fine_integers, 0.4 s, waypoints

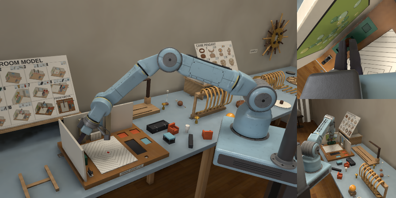R 733 323 89, 40 35 -85, 44 -88 -16, 5. Base. Camera 176 1079 702, 30 -87 -40, -93 -35 7
73338,32267,8934,-27242,-5736,-6944,519,0,0,0

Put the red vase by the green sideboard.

73415,32080,8166,-27484,-5774,-6527,0,0,-3,3
